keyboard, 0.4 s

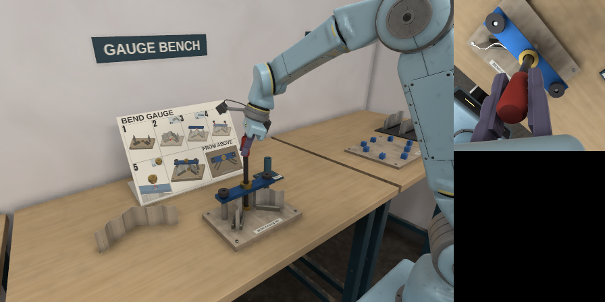R 37 280 686, -34 94 -2, -7 0 100, 21. Camera 492, -1 39 92, 100 3 0

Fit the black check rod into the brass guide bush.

> w1 z17
